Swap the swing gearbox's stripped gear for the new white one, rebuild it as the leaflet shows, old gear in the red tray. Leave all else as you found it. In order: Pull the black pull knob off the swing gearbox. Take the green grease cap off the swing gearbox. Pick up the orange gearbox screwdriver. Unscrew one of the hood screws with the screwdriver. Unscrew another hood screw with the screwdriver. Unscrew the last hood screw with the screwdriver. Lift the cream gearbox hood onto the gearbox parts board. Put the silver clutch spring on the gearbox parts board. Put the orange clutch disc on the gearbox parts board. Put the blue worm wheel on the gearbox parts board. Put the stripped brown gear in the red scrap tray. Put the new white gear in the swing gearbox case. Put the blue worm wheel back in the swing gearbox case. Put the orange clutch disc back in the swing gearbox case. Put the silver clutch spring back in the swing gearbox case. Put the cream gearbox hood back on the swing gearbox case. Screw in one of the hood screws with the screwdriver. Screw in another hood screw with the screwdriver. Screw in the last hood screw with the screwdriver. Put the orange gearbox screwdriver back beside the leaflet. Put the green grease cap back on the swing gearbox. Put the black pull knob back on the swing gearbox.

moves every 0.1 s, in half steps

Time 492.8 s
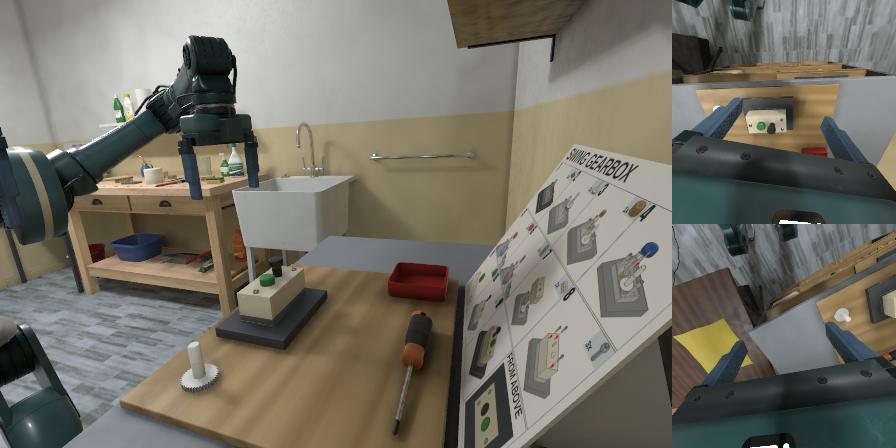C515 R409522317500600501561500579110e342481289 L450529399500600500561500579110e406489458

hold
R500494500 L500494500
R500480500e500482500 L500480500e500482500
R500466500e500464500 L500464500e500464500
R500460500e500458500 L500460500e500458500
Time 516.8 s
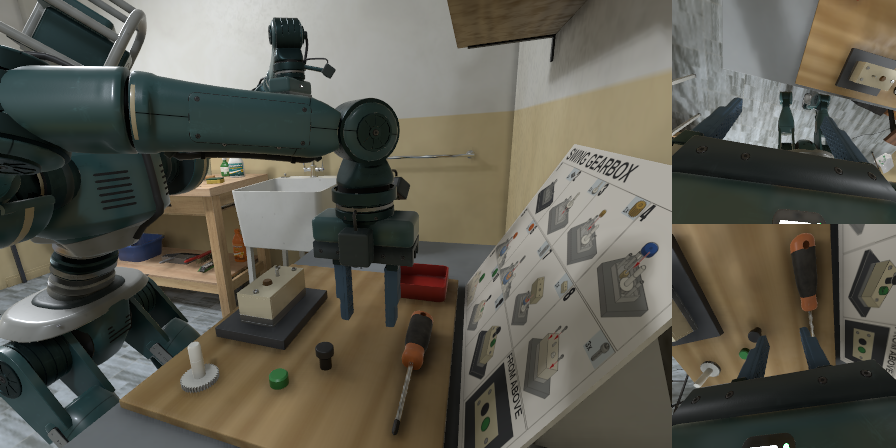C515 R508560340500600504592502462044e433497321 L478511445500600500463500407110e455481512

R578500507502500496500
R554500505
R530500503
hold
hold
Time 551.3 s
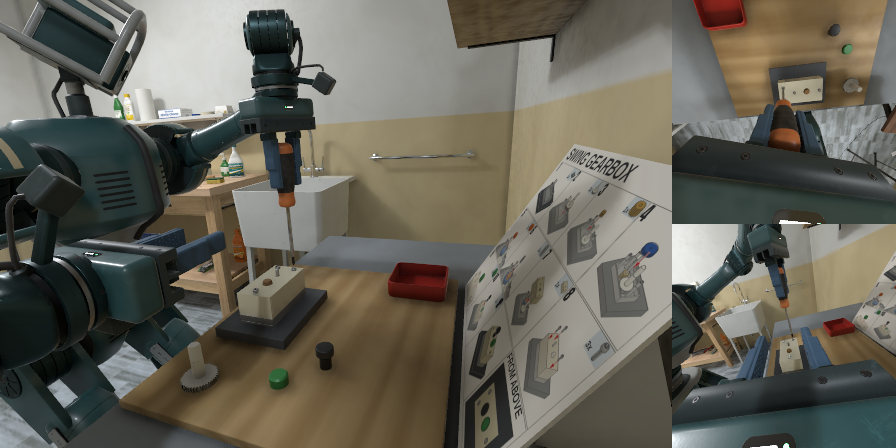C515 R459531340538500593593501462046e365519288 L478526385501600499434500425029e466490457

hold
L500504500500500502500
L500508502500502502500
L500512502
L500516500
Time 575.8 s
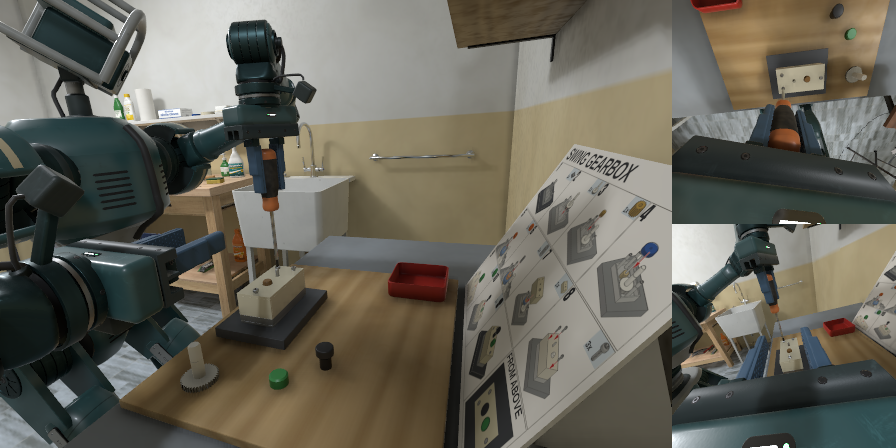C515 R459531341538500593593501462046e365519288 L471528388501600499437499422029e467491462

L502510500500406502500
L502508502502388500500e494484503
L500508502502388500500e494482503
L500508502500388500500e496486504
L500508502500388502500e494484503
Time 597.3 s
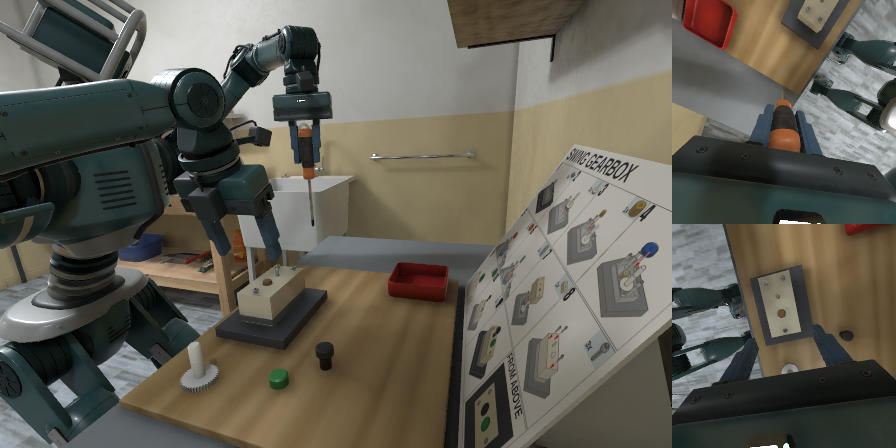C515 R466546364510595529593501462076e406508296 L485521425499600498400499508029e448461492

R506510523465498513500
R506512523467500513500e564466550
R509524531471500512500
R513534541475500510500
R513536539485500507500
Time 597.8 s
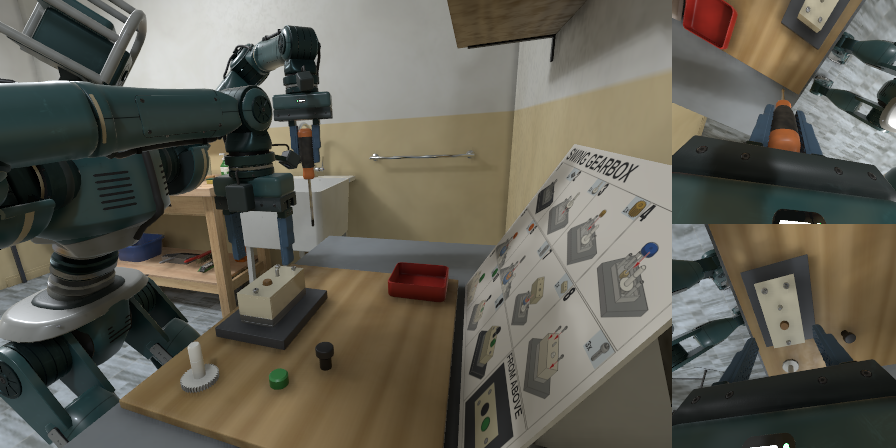C515 R469552373499600501593501462076e425502310 L485521425499600498400499508029e448461492

R511532531
R507520517
R503506506500500498500
hold
R500500502
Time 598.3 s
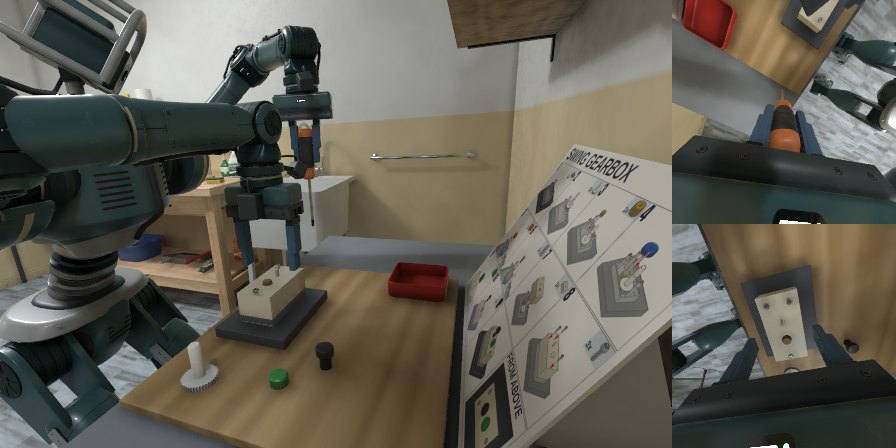C515 R470556376499600500593501462076e429503315 L485521425499600498400499508029e448461492

hold
hold
R500512498
R500524498
R500536498498500500500
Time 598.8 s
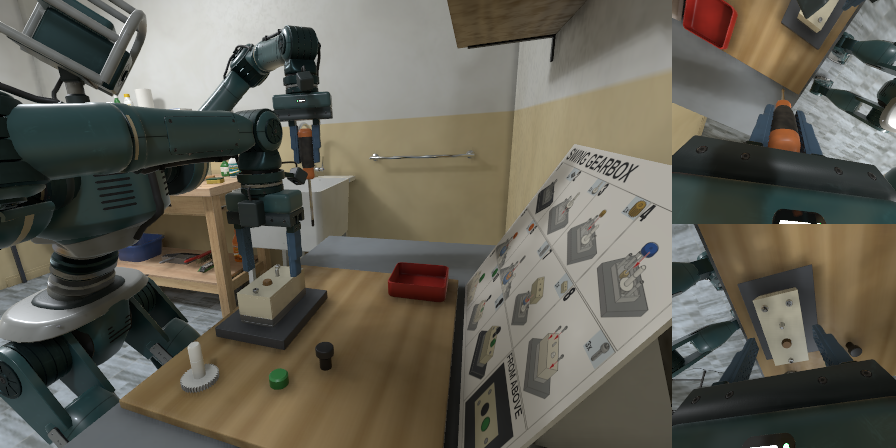C515 R470559376499600500593501462076e429504314 L485521425499600498400499508029e448461492

R500544498
R500538500
R500526500
R500514500
hold
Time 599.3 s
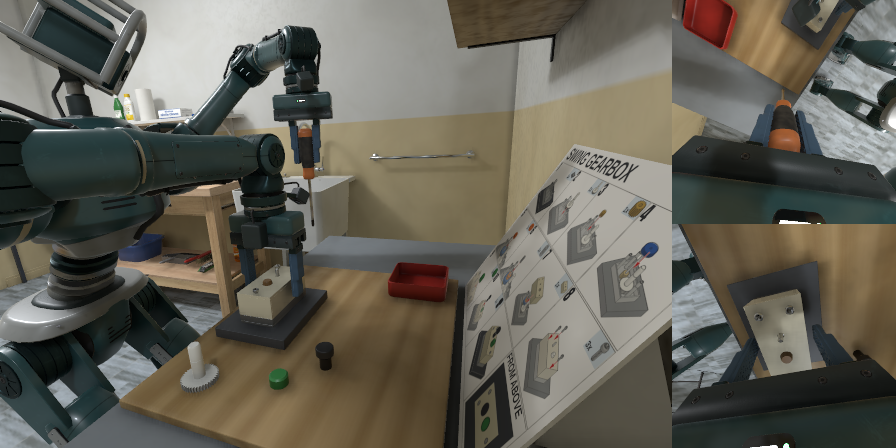C515 R470567376499600499593500462076e430508314 L485521425499600498400499508029e448461492

hold
hold
R500500500500500500460
R500500500500500500460
R500500500500500500460
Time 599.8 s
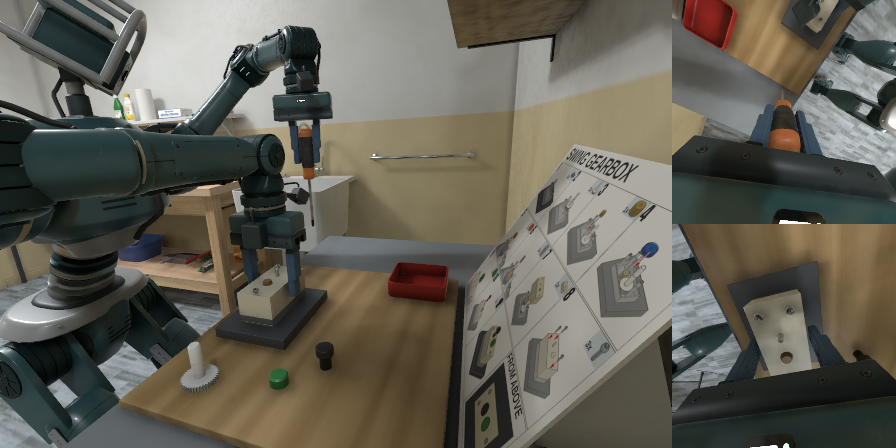C515 R470567376499600500593500462061e430508314 L485521425499600498400499508029e448461492

R500500500500500500460
R500500500500500500460
R500500500500500500490
R500496500500500500490
R500490500500500500490
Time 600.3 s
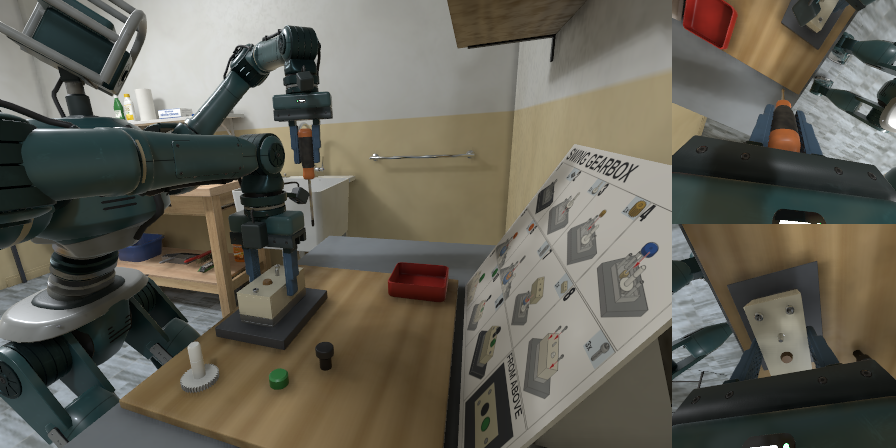C515 R470566376499600500593501462057e430508314 L485521425499600498400499508029e448461492

R500490500
R500494500
hold
hold
hold
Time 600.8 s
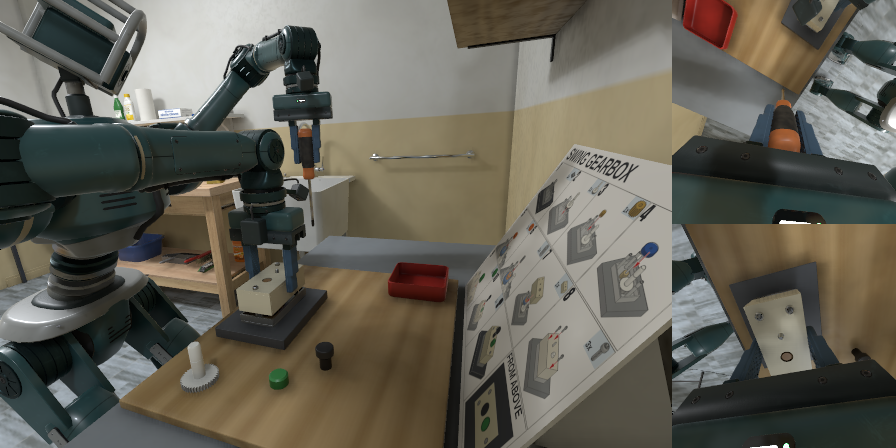C515 R470565376499600500593501462057e430507314 L485521425499600498400499508029e448461492

hold
hold
R500482500
R500464500
R500446500
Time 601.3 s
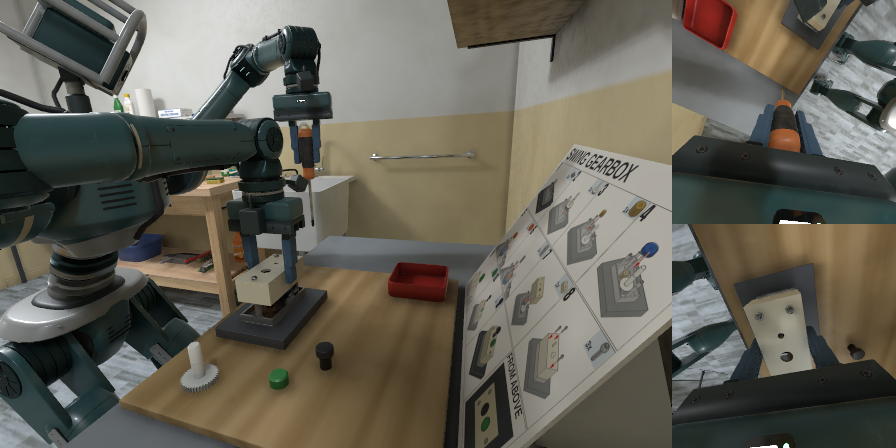C515 R470560376499600500593500462057e430506314 L485521425499600498400499508029e448461492

R502440498
R521452492
R542472483
R566488476e511494515
R583498467e518496524
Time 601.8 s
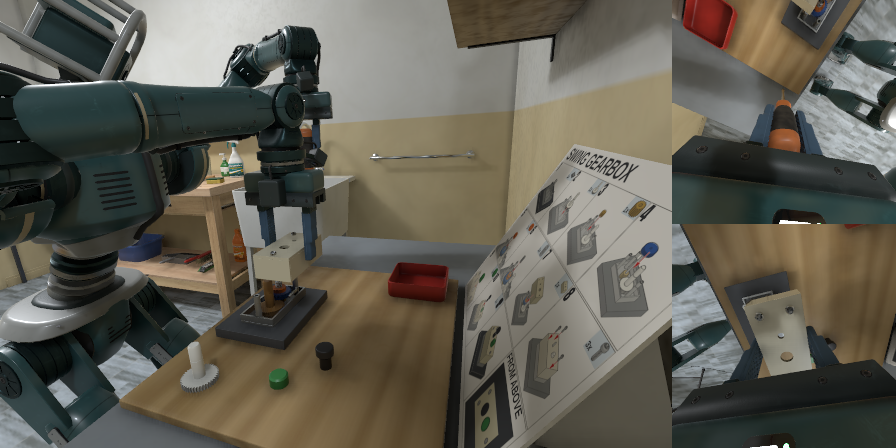C515 R481551372499600500593501462057e431501317 L485521425499600498400499508029e448461492

R587508465
R583520467
R564546475
R542574483
R521588492
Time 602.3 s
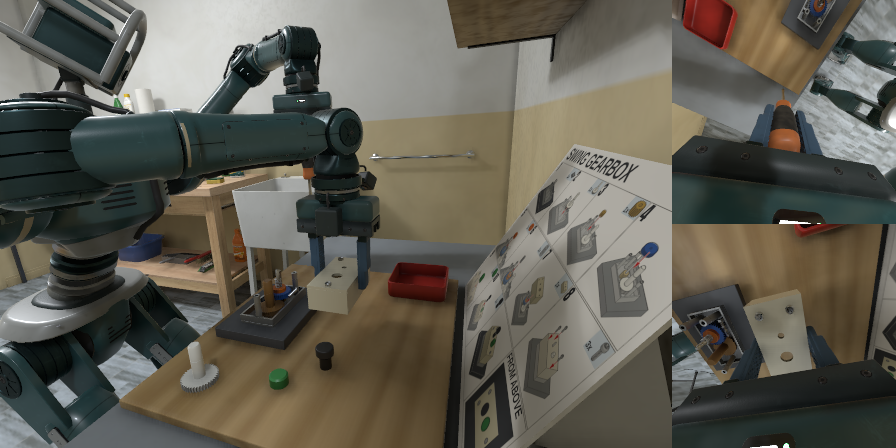C515 R498563365499600500593501462057e437507324 L485521425499600498400499508029e448461492

R506584497
R500562500
R498540500
R498518500
hold
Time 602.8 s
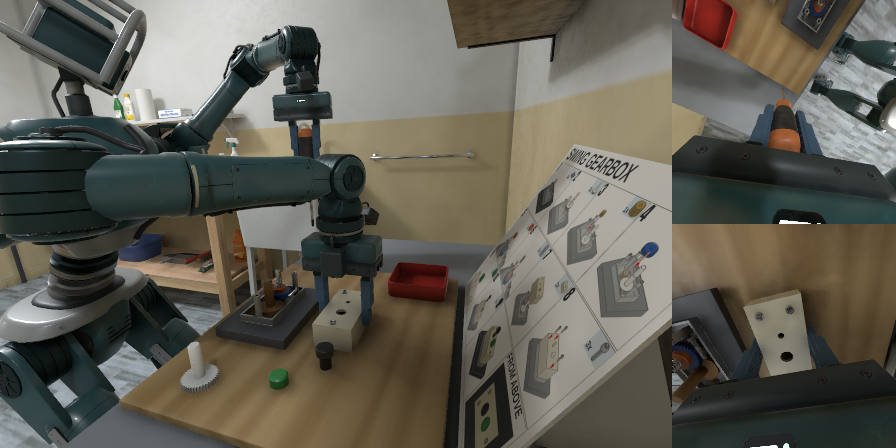C515 R499575365499600500593501462057e437514324 L485521425499600498400499508029e448461492

hold
R500502500500500500519
hold
R500502502
hold
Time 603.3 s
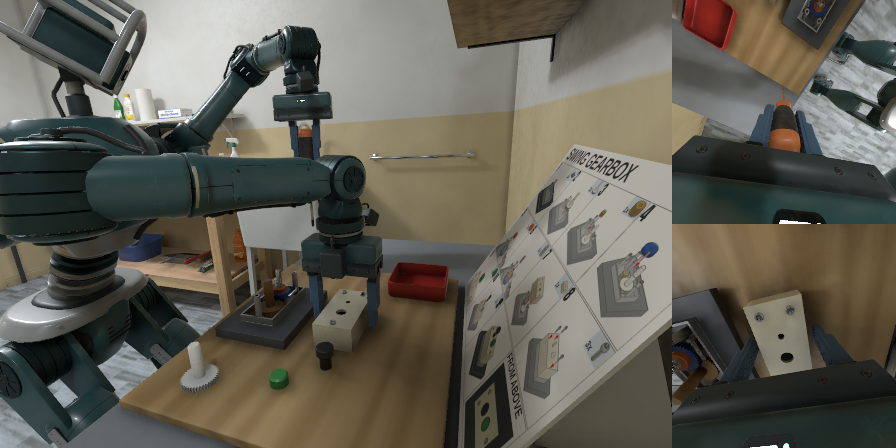C515 R499576365499600499593501462076e437514324 L485521425499600498400499508029e448461492

R500490500
R500472500
R500448500
R498424500
R483420509
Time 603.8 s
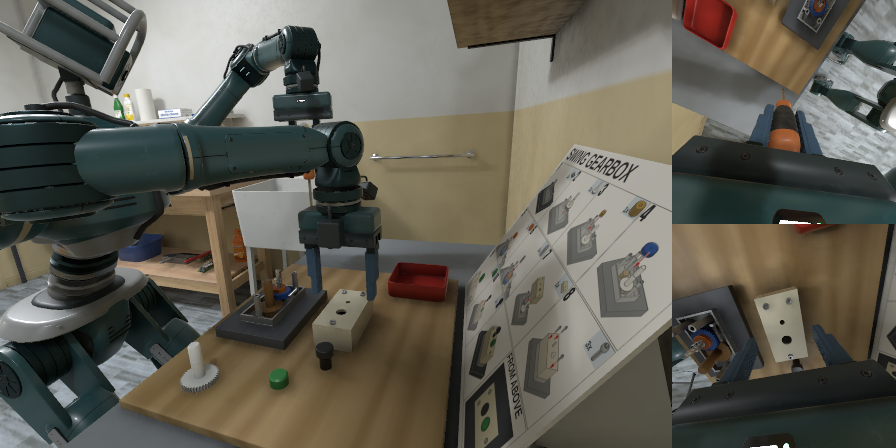C515 R498562365499600500593500462076e437509324 L485521425499600498400499508029e448461492

R456438524
R435464537
R424486542
R431498538e485490483
R449500528502500500500e489488489
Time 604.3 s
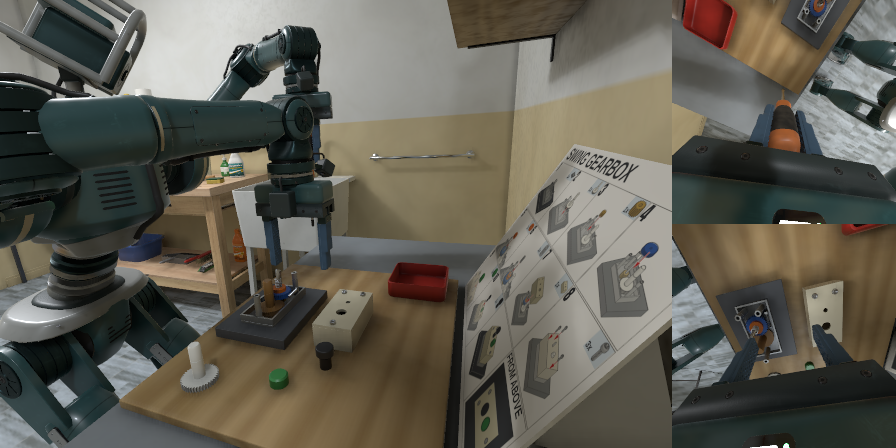C515 R481555375500600499593500462076e433503319 L485521425499600498400499508029e448461492

R466500519e494492496
R477502512e498500498
R483500509
R485500509
R485500509
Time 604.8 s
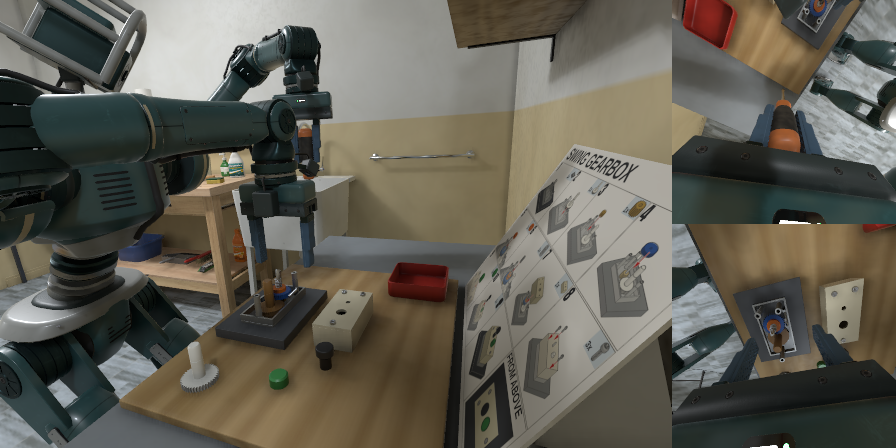C515 R475556378500600500593500462076e432502318 L485521425499600498400499508029e448461492

R483500509
R485502509
R487502509
R490502505
hold
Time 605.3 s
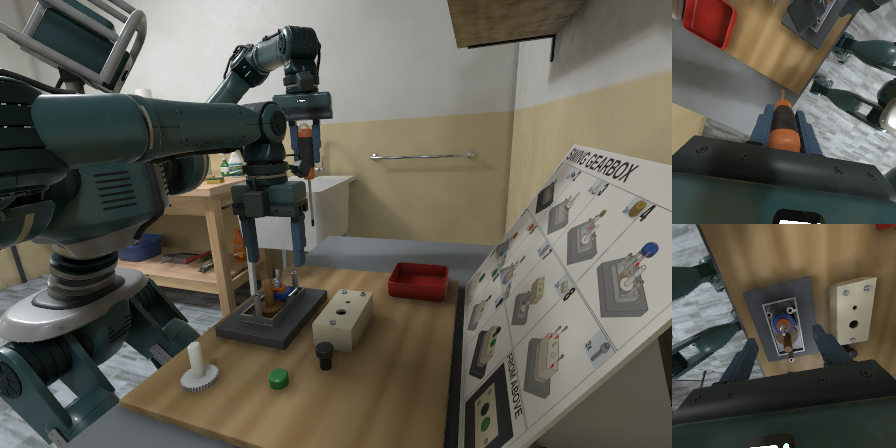C515 R472556380500600500593500462076e431502317 L485521425499600498400499508029e448461492

hold
hold
hold
hold
R500522500500500500460
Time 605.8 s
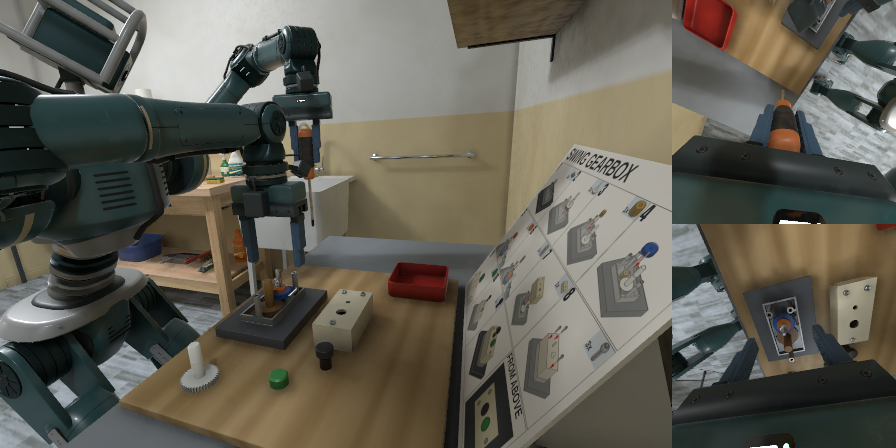C515 R472556380500600500593500462076e431502317 L485521425499600498400499508029e448461492

R500542500500500500460
R500548498500500502460
R500540500500500500461
R500524500
hold
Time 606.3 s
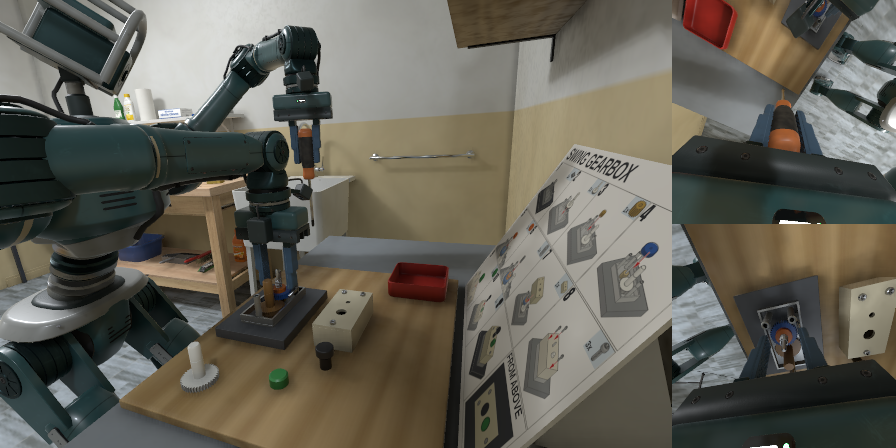C515 R472566380500600500593500462036e432507317 L485521425499600498400499508029e448461492

hold
hold
hold
hold
R500500500500500500472
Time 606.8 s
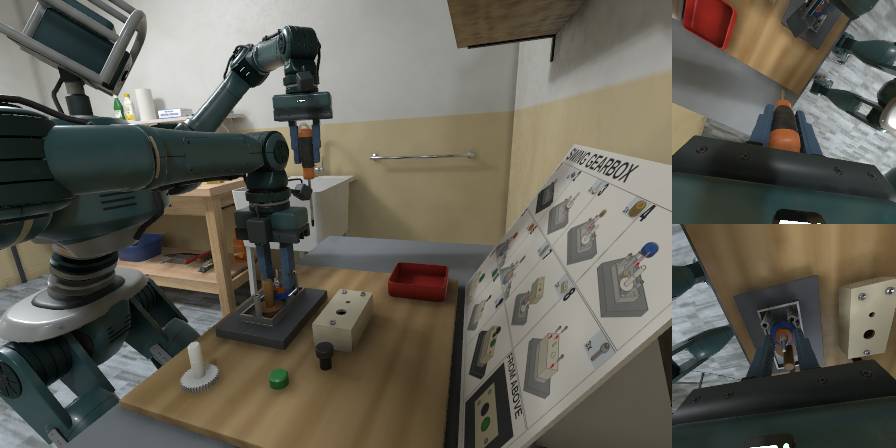C515 R472566380500600500593500462028e432507317 L485521425499600498400499508029e448461492

hold
hold
hold
hold
hold
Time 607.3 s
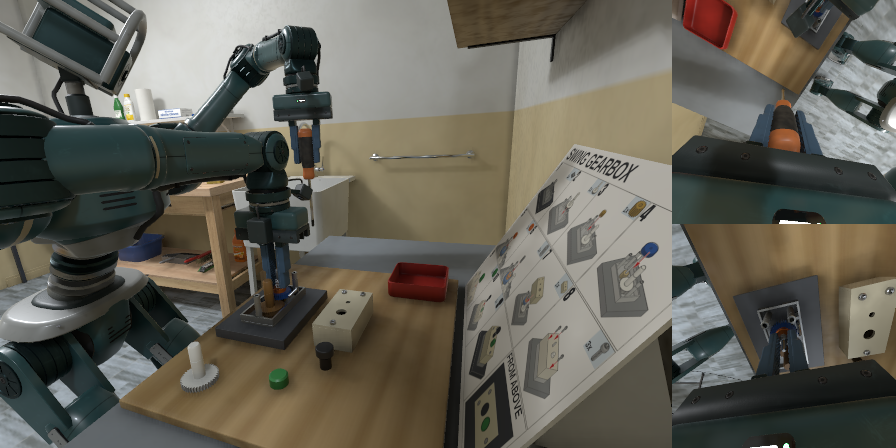C515 R472566380500600500593500462012e432507317 L485521425499600498400499508029e448461492

hold
hold
R500488500
R500468500
R501452494
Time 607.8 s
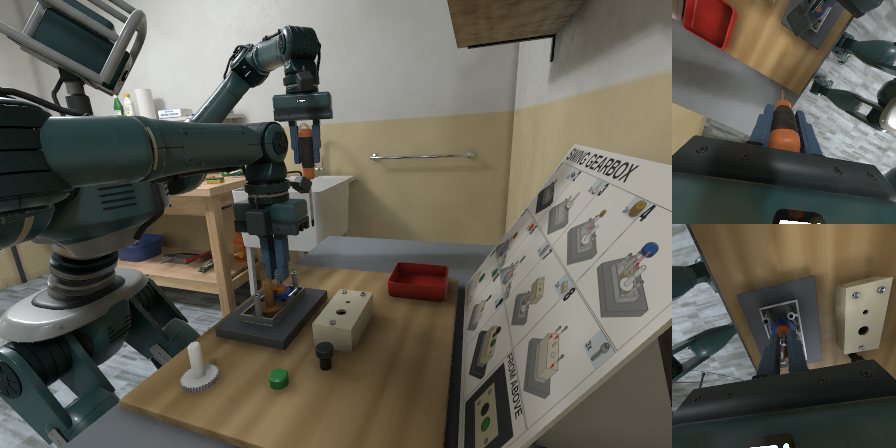C515 R472561380500600500593500462011e432506317 L485521425499600498400499508029e448461492

R501444484
R506456458
R510478425
R512496403
R515502395
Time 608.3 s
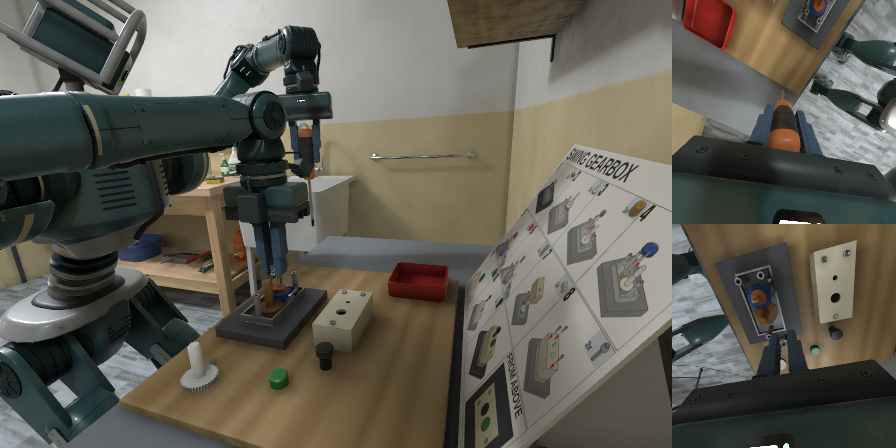C515 R474554362500600501593501462011e424504309 L485521425499600498400499508029e448461492

R514520401e459510462
R511550417
R507576442498500500500
R502592474
R500584496
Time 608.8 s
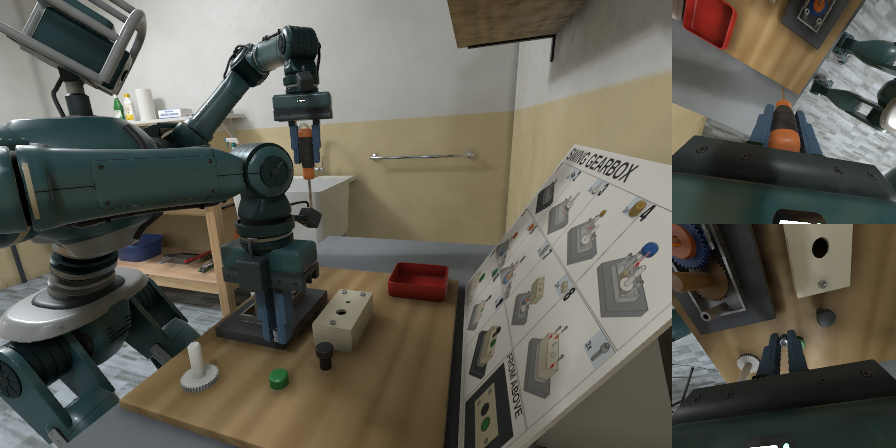C515 R476572346499600500593501462011e417511302 L485521425499600498400499508029e448461492

R500562500
R500536500
R500514500
hold
hold
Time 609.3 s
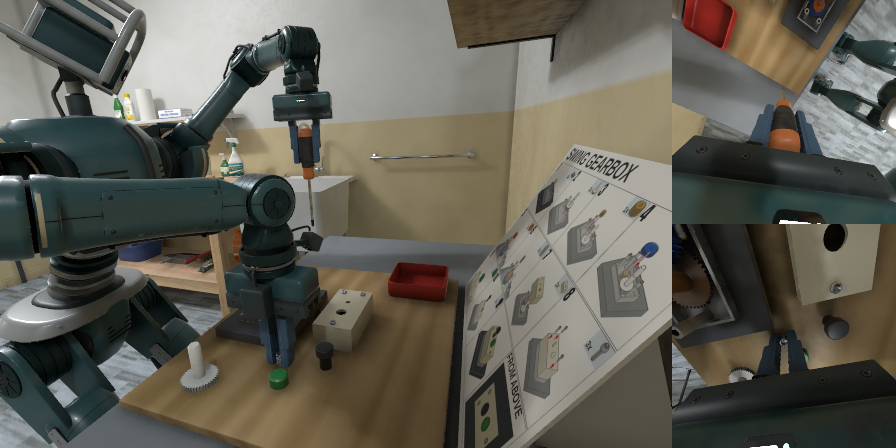C515 R476578346500600499593500462011e417515302 L484521425499600498400499508029e448461492

R500504502502500500525
hold
hold
hold
hold
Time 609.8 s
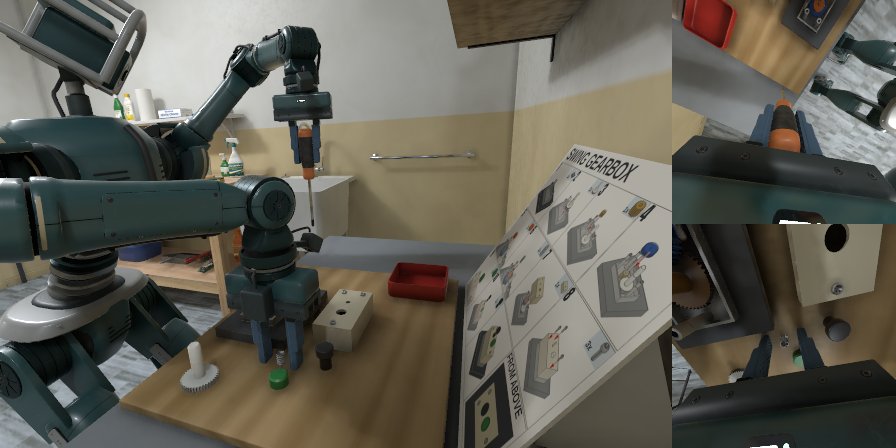C515 R476579346500600500593500462036e417515302 L485521425499600498400499508029e448461492

hold
R500496500
R500480500
R500456500
R500430500
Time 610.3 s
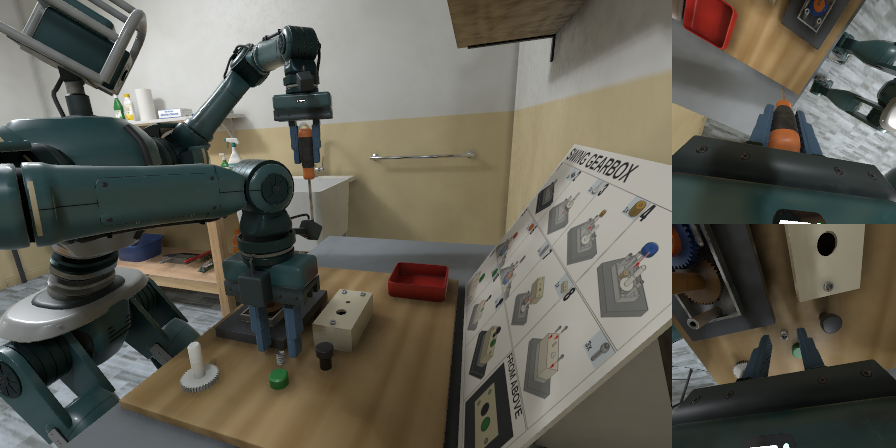C515 R476572346500600500593500462036e417513302 L485521425499600498400499508029e448461492

R500410504e500458504
R495418530
R491438559
R489466583
R488490593
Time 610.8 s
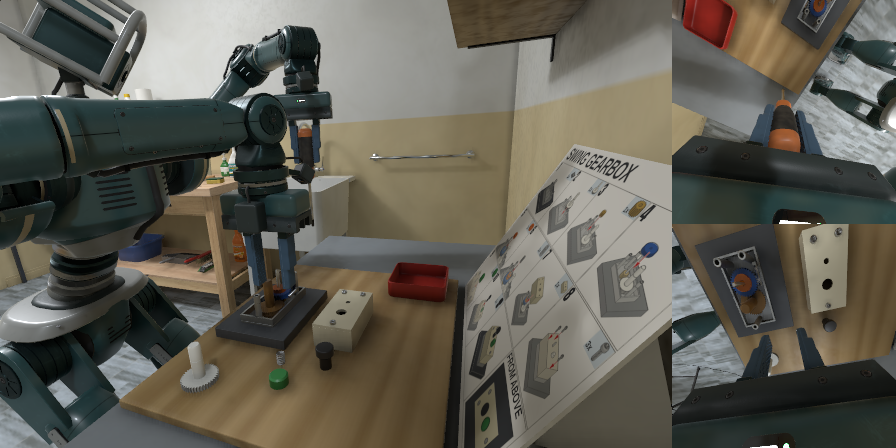C515 R474555360500600500593500462036e421505306 L485521425499600498400499508029e448461492

R489500583
R493500564
R494500542500500500500
R496502526
R496500518
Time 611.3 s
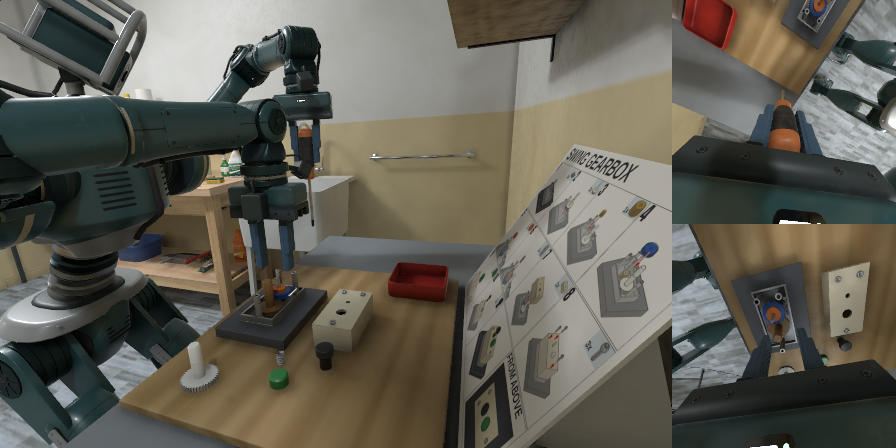C515 R472556374500600500593500462036e429503314 L485521425499600498400499508029e448461492

R496500518
R498500520
R498502518
R499502516
R497504514
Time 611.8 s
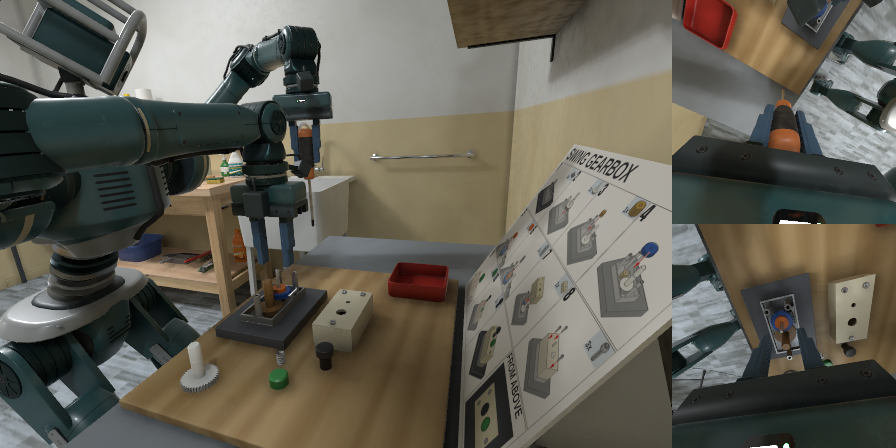C515 R472556379500600500593500462036e431503317 L485521425499600498400499508029e448461492

R499502510
hold
R500500500
hold
hold
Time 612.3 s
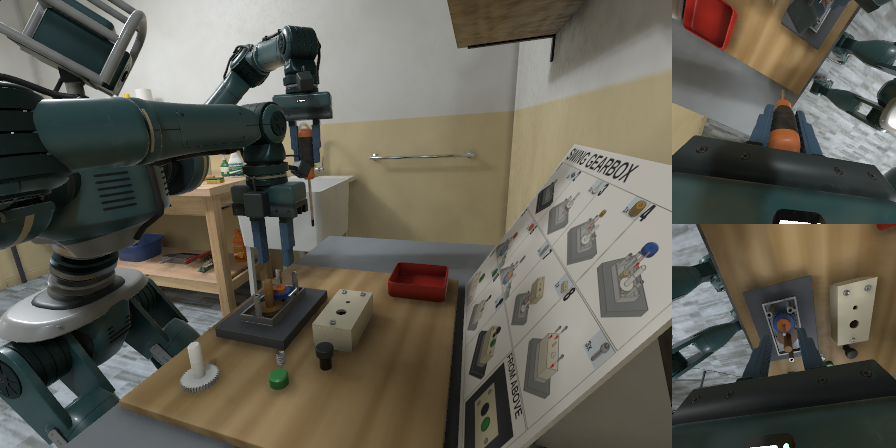C515 R472556380500600500593500462036e432503317 L485521425499600498400499508029e448461492

R500512500
R498526500e500506498
R498540500e502510500
R500546500
R500540500
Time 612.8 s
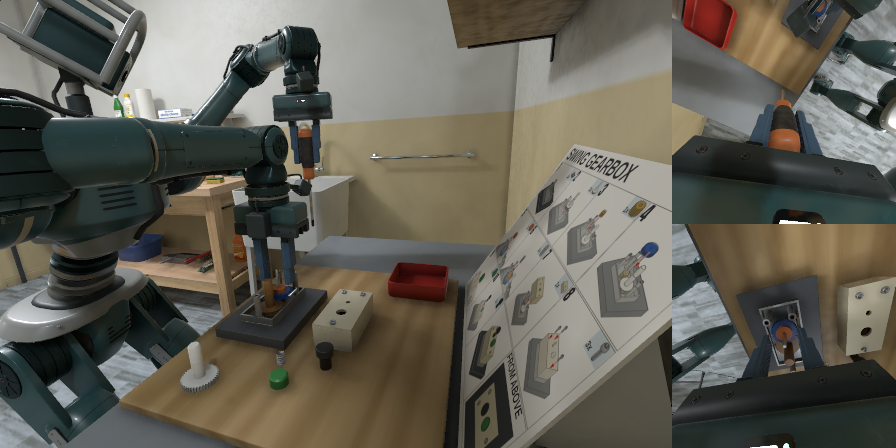C515 R471565380499600500593500462036e432506317 L485521425499600498400499508029e448461492

R500528500
R500514500
R500504500
hold
hold
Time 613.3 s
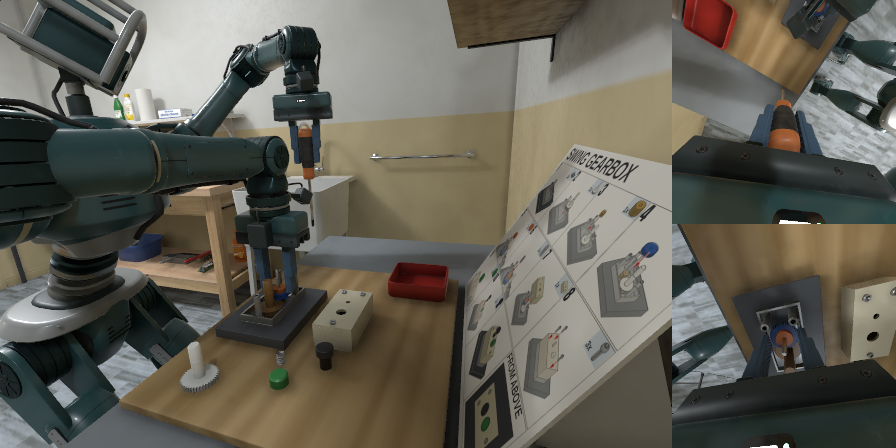C515 R471568380500600500593500462036e432508317 L485521425499600498400499508029e448461492

R500500500500500500464
hold
hold
hold
hold
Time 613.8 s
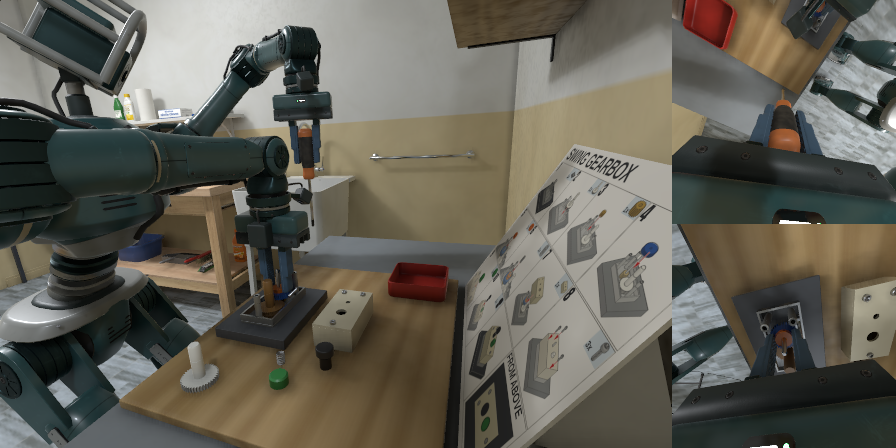C515 R472568380500600500593500462023e432508317 L485521425499600498400499508029e448461492

hold
R500488500
R500468500
R498448498
R497436494
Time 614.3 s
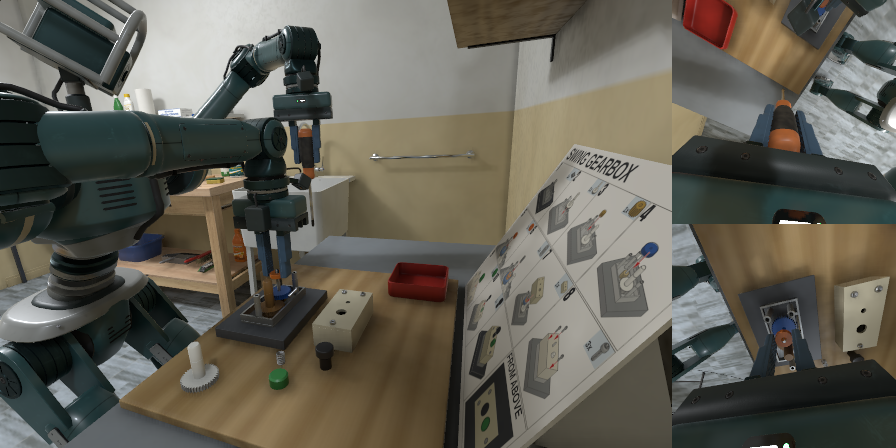C515 R472560380500600500593500462023e432505317 L485521425499600498400499508029e448461492

R488448473
R475472442
R463492419
R458500404
R460520408
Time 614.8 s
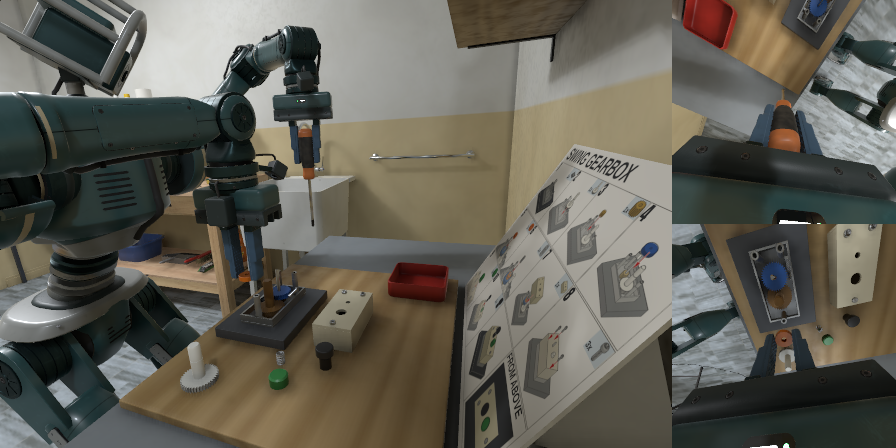C515 R463555360500600500593500462023e418504304 L485521425499600498400499508029e448461492

R464548423e434524452
R476576448e456528470
R490592477
R499586494
R500564500
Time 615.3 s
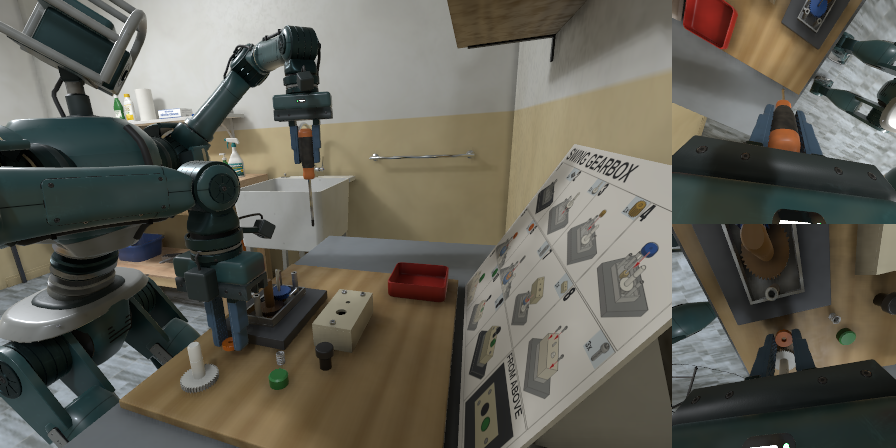C515 R458576351499600500593501462023e408512297 L485521425499600498400499508029e448461492

R500536500
R500514500
hold
hold
R500504500500500500519
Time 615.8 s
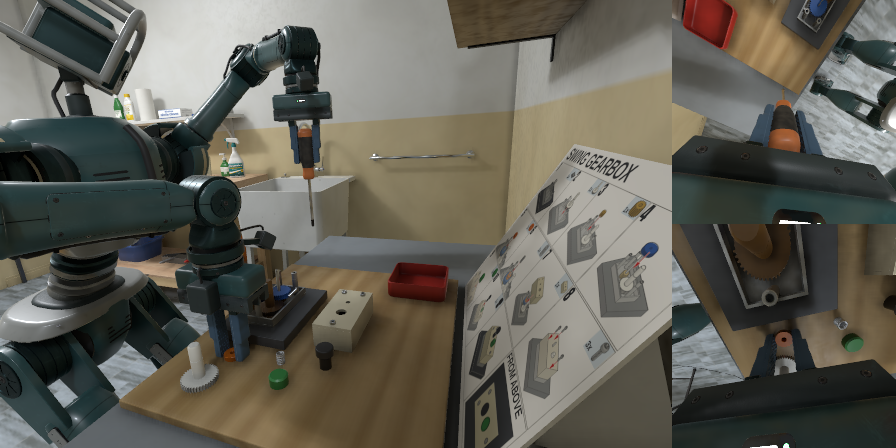C515 R458578351500600500593500462023e409514297 L484521425499600498400499508029e448461492

hold
hold
hold
R500496500
R500480500
